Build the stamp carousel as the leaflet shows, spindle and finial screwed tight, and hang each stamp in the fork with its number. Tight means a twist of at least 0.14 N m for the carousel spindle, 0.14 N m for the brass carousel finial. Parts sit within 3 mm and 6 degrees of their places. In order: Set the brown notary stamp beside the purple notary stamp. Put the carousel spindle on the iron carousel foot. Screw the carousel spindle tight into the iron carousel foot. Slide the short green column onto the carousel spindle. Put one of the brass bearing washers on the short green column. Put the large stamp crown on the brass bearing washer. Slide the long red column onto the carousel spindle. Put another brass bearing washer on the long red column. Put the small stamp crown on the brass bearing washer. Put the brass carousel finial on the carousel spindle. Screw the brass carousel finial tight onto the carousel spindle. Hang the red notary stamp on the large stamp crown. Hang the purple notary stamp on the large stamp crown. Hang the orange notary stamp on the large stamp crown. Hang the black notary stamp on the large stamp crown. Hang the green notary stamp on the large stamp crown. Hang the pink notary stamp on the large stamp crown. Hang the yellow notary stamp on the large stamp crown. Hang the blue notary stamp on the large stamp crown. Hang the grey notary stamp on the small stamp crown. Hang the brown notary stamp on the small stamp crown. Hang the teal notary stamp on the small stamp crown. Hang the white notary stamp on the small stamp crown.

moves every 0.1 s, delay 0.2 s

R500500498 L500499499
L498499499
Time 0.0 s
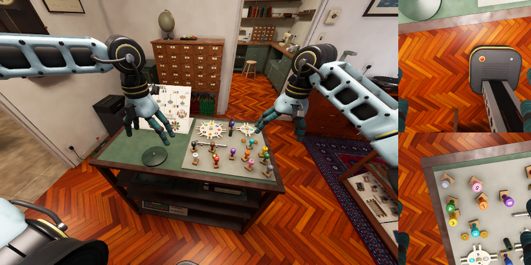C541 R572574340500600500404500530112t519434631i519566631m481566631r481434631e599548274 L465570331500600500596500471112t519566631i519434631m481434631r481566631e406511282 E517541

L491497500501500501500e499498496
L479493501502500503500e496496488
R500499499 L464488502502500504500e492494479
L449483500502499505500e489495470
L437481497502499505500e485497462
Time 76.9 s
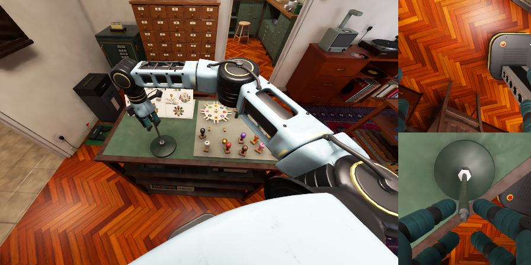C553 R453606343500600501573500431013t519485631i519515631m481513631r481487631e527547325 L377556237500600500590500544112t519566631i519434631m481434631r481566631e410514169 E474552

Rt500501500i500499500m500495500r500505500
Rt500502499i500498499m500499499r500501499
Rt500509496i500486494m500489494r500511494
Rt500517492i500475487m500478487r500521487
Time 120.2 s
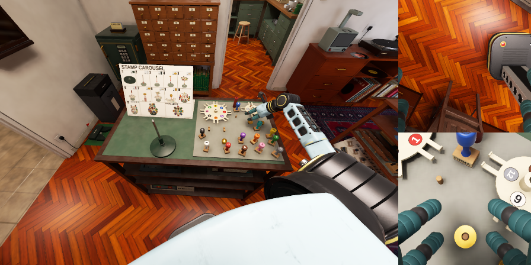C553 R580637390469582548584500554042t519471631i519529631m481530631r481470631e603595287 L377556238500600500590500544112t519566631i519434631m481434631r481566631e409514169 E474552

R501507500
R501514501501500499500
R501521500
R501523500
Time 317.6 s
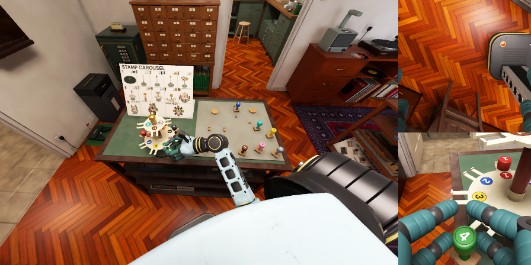C553 R471624325411542515516500599006t519487629i519509628m481518631r481482631e553619250 L377556238500600500590500544112t519566631i519434631m481434631r481566631e409514170 E474552

R493503510
R497506506
R499505502t500496500i500505501m500495498r500505498
Rt500489502i500513503m500504500r500496500
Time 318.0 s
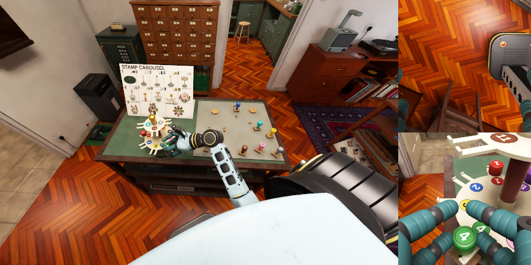C553 R467625330411542515516500599006t519487629i519509628m481518631r481482631e550619256 L377556238500600500590500544112t519566631i519434631m481434631r481566631e409514170 E474552

Rt500485502i500519503m500510500r500490500
Rm500511501r500490501
Ri500511501
Rt500497500
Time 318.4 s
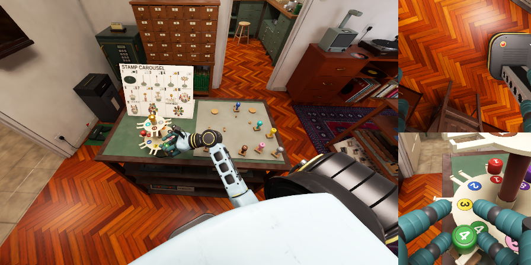C553 R467626331411542515516499599024t519478631i519518630m481521631r481478630e550620256 L377556238500600500590500544112t519566631i519434631m481434631r481566631e409514170 E474552

hold
hold
hold
R510496498
R519493497
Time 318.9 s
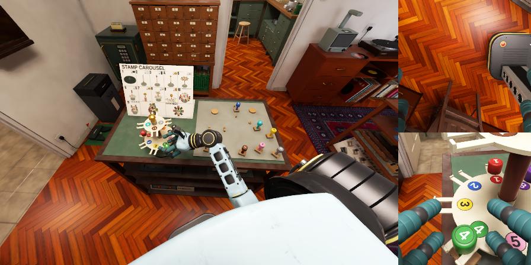C553 R467626331411542515517499599042t519471631i519529631m481529631r481471631e550620256 L377556238500600500590500544112t519566631i519434631m481434631r481566631e409514170 E474552

R526490496e510500492
R528489495
R533487495500499500500
R540486497500497499500m500499500r500501500
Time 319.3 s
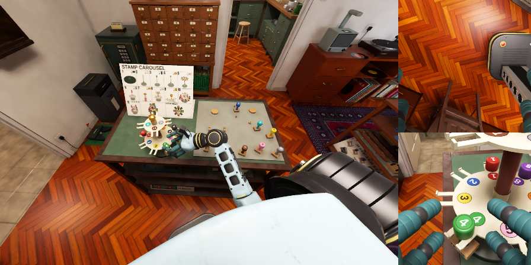C553 R473624330411542515517499599042t519471631i519529631m481529631r481471631e552619254 L377556238500600500590500544112t519566631i519434631m481434631r481566631e409514170 E474552

R551490507499491496500t500504499i500494499m500493498r500507498
R560494519499484493500t500503500i500497500m500497500r500503500
R568498526499479491500t500503500i500495500m500495499r500505499
R574499527500478490500t500499500i500501500m500501500r500499500
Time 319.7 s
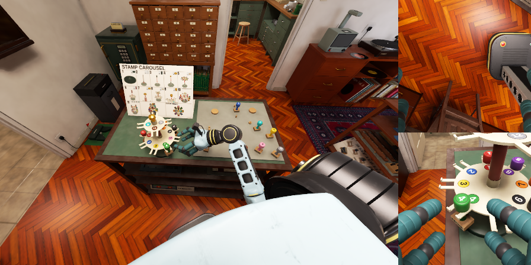C553 R484620330411544512513499599041t519471631i519528631m481528631r481472631e559620255 L377556238500600500590500544112t519566631i519434631m481434631r481566631e409514170 E474552

R578500522501479491500t500500501i500501500m500501500r500499500e548483549
R579500517501480491500e563472541
R580500512501482492500t500501500e571463532
R581499509501483492500e573454525
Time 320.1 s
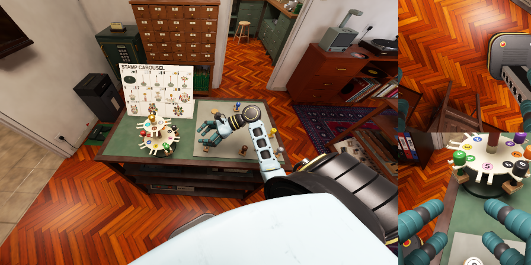C553 R511620338417554489486499599037t519473631i519526631m481526631r481474631e572617272 L377556238500600500590500544112t519566631i519434631m481434631r481566631e409514169 E474552

R581500505502485493500e569447516
R580500502502485493500e560444511
R579500499502486494500e552442506
R579500496502486494500e542445503
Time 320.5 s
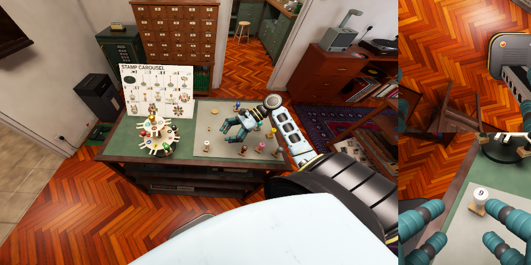C553 R538621340426562475467500595036t519474631i519526631m481526631r481474631e596603281 L377556238500600500590500544112t519566631i519434631m481434631r481566631e409514169 E474552

R577500494503487494500e534449501
R573501492503488494500e526454500
R559504493502490495500e517466501
R542508494501492496500e510476503
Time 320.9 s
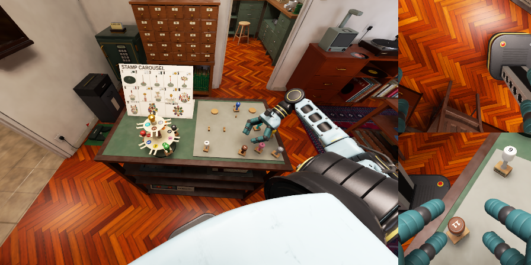C553 R565621339434567466453499588036t519474631i519526631m481526631r481474631e612585282 L377556238500600500590500544112t519566631i519434631m481434631r481566631e409514170 E474552

R524508496e505486503
R511505498
hold
hold
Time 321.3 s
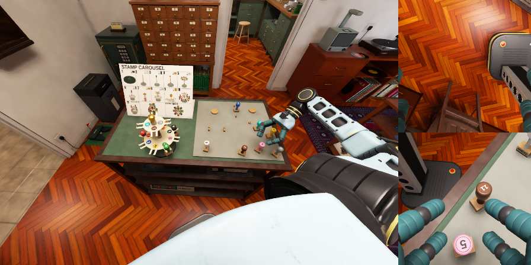C553 R578623337439570462447500585036t519474631i519526631m481526631r481474631e616576283 L377556238500600500590500544112t519566631i519434631m481434631r481566631e408514170 E474552

hold
hold
hold
R499500498
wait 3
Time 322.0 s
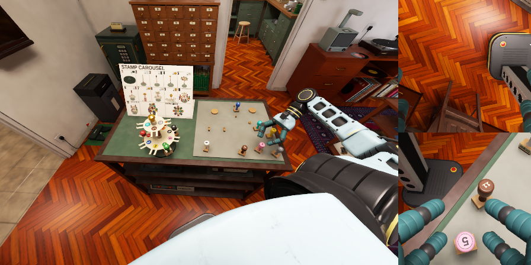C553 R579624337440570461446500584036t519474631i519526631m481526631r481474631e616575283 L377556238500600500590500544112t519566631i519434631m481434631r481566631e409514170 E474552

R500506500501500500500
R499513500501499500500
R500520500
R500522499
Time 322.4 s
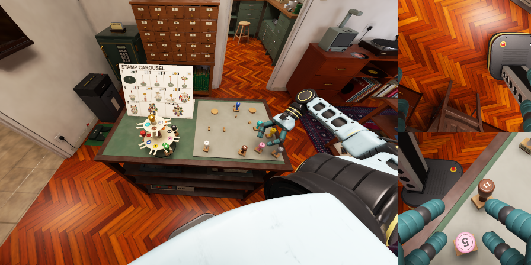C553 R579625337440570462446500584036t519474631i519526631m481526631r481474631e616575283 L377556238500600500590500544112t519566631i519434631m481434631r481566631e409514170 E474552

R500521499501500500500
R500517499
hold
hold
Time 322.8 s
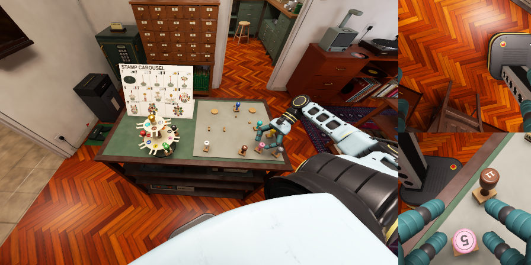C553 R579632337440570461445500584036t519474631i519526631m481526631r481474631e615577284 L377556238500600500590500544112t519566631i519434631m481434631r481566631e409514170 E474552

R500501499
Rt500505500i500495500m500495500r500505500
Rt500501500i500499500m500498500r500501500
Rt500504499i500493499m500493499r500507499
Rt500504500i500496500m500496500r500504500
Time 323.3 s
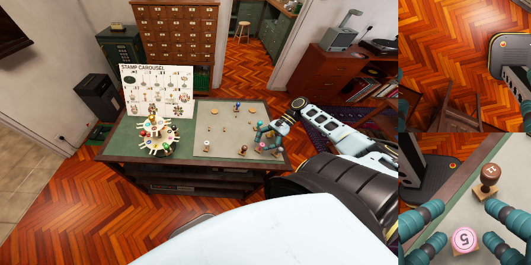C553 R579634337440571462445499584035t519475631i519526631m481526631r481475631e615577284 L377556238500600500590500544112t519566631i519434631m481434631r481566631e409514170 E474552

Rm500496500
Rt500503501i500497501m500497501r500503501
Rt500504501i500496501m500496501r500504501
Rm500496500r500501500
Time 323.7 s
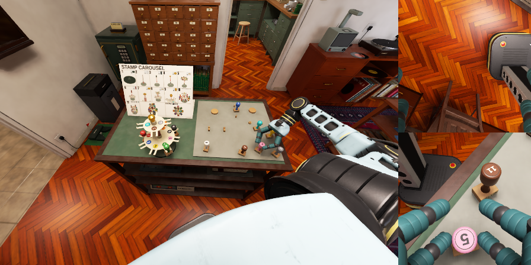C553 R579634337440571462445499584025t519480631i519521630m481520631r481480631e615577284 L377556238500600500590500544112t519566631i519434631m481434631r481566631e409514170 E474552

Rt500502499i500497499m500496499r500504499
Rt500504498i500493497m500492497r500509497
Rt500501500i500499500m500497500r500505500
Rm500497500r500505500
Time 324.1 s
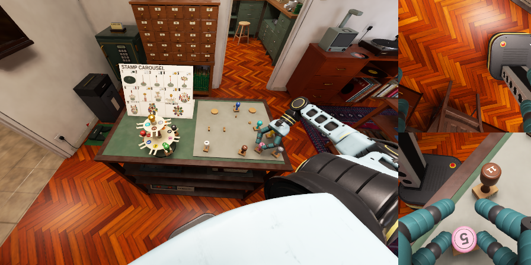C553 R579634337440571462445499584017t519484631i519517631m481518631r481480631e615577284 L377556238500600500590500544112t519566631i519434631m481434631r481566631e409514170 E474552

Rt500499501
Rm500495499r500506499
Rr500506498
Rm500494498r500507498
hold
R500494500m500493498r500507498
R500484500r500508498
R489479505500502500500m500492498r500508497
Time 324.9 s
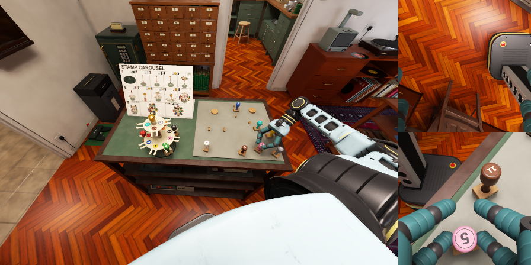C553 R579634337441571462445499584016t519484631i519516631m481519632r481481632e615577284 L377556238500600500590500544112t519566631i519434631m481434631r481566631e409514170 E474552

R470482514500507500500r500509497e499495508
R449488524500511500500m500491497e496495515
R435493531500515500500r500509497
R428496533500517500500m500490497r500510497
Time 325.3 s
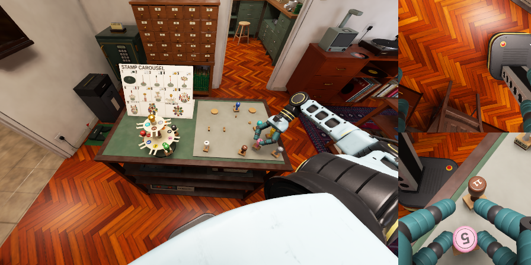C553 R573629340439571464449500586016t519484631i519516631m481519632r481482632e615576285 L377556238500600500590500544112t519566631i519434631m481434631r481566631e408514170 E474552

R424496531501519501500
R422496527501520501500m500490496r500511496
R419495522501521501500m500489496
R417495516501523501500
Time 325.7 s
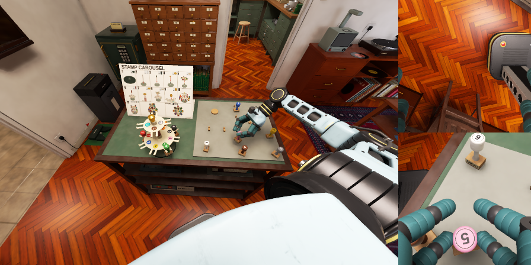C553 R549628351434571476466501594016t519484631i519516631m481519632r481482632e612576292 L377556238500600500590500544112t519566631i519434631m481434631r481566631e409514169 E474552

R416494509501525501500m500488496r500512496
R416494499501527501500
R417494488501529501500
R421494473501531501500m500487496r500513495
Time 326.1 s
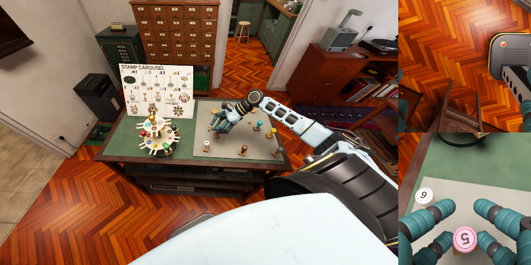C553 R521627357431572493491501600016t519484631i519516631m481518632r481482632e605584298 L377556238500600500590500544112t519566631i519434631m481434631r481566631e409514169 E474552

R428493459502532502500m500487495e478529494
R438491458502529503500m500486495
R448491468502521503500r500513495
R463493483501513503500r500514495
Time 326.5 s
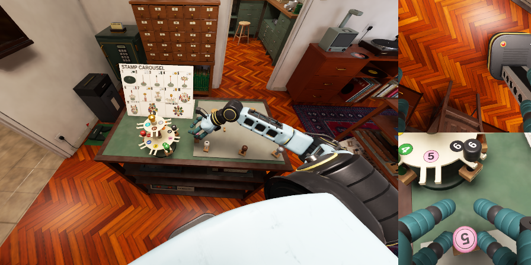C553 R495626348434573518526500596016t519484631i519516631m481518632r481482632e598591299 L377556238500600500590500544112t519566631i519434631m481434631r481566631e409514169 E474552

R479496493m500485495
hold
Rr500515494
Rm500484494
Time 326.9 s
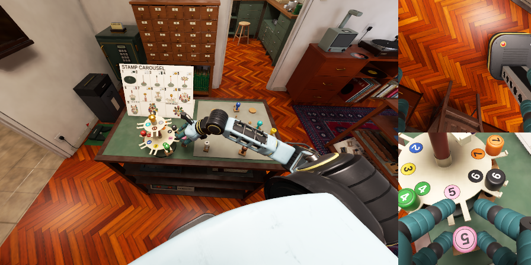C553 R484624343436571529541500591016t519484631i519516631m481518631r481482632e588601298 L377556238500600500590500544112t519566631i519434631m481434631r481566631e409514170 E474552

hold
Rr500516494
Rm500483494
hold
hold
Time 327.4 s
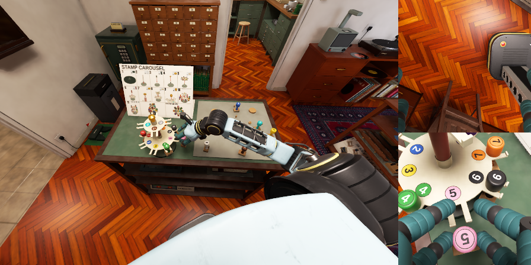C553 R483624343436571529541500591016t519484631i519516631m481518631r481482631e588601298 L377556238500600500590500544112t519566631i519434631m481434631r481566631e409514170 E474552

Rm500482494r500517494
Rm500482493r500517493
R501500500r500518493
Rm500481493
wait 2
R497500500500497500500m500481492r500519492
R492500501500495500500m500480492
R488500501r500520492
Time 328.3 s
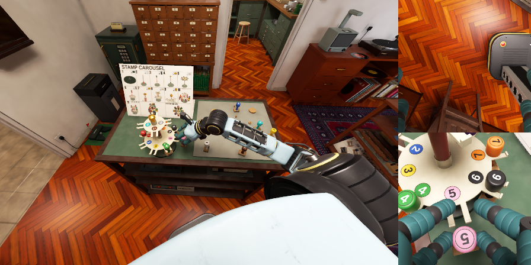C553 R483624343435571529541500591016t519484631i519516631m481518632r481482631e588601298 L377556238500600500590500544112t519566631i519434631m481434631r481566631e409514169 E474552

R486499501
R486500501
R486499502m500479492
R487500502m500479491r500521491
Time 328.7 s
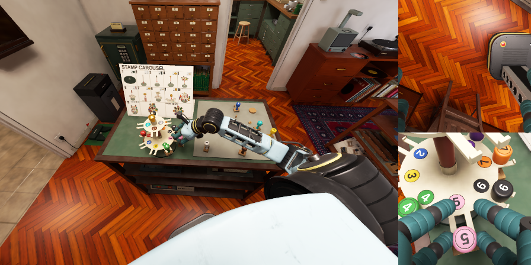C553 R480624343435571526537500593016t519484631i519516631m481518632r481482631e584602299 L377556238500600500590500544112t519566631i519434631m481434631r481566631e409514169 E474552

R487499502
R491499501
R496499501501499500500m500478491r500522491
R500500503501495500500
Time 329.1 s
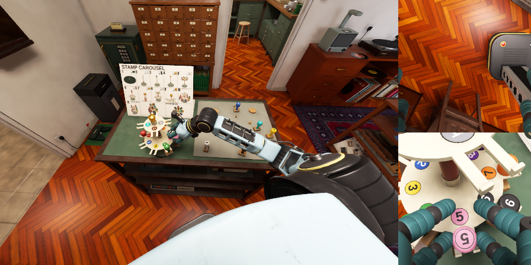C553 R474624344434571526537500593016t519484631i519516631m481518632r481482631e579603301 L377556238500600500590500544112t519566631i519434631m481434631r481566631e409514169 E474552

R502501506500489500500
R502502510500485500500m500478490r500523490
R502501512500482500500
R501500513500481500500m500477490
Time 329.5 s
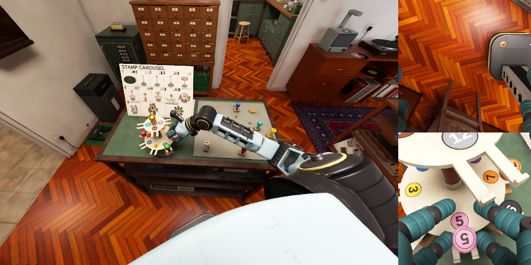C553 R473625346433571521529500596016t519484631i519516631m481517632r481482631e578603302 L377556238500600500590500544112t519566631i519434631m481434631r481566631e409514170 E474552

R500499513500480500500
R499499513500480501500r500524490
R498498513500480501500
R498498512500481501500m500477489r500524489
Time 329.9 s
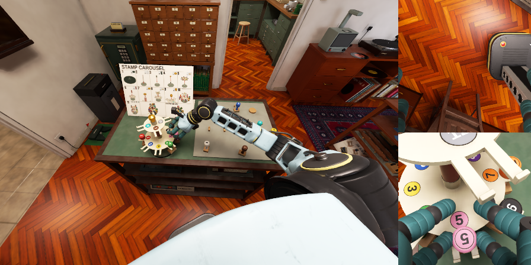C553 R473625350430571505507500600016t519484631i519516631m481517631r481482631e577599307 L377556238500600500590500544112t519566631i519434631m481434631r481566631e409514169 E474552

R498499510500484500500m500476489r500525489
R499501505
R501504501t500494500i500506500m500482491r500520490
R502504499501500500500t500487500i500513500m500490493r500511493
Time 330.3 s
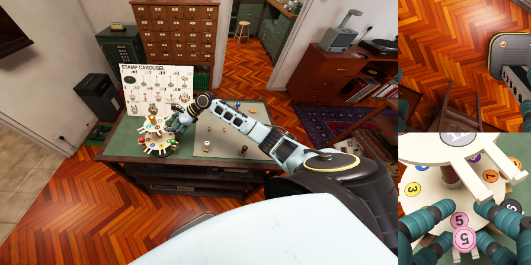C553 R472625353430571490486500599016t519484631i519516631m481517631r481482632e571597312 L377556237500600500590500544112t519566631i519434631m481434631r481566631e409514169 E474552

Rm500492493r500509493
Rm500494494r500507494
Rm500495496r500505496
Rm500497498r500504497
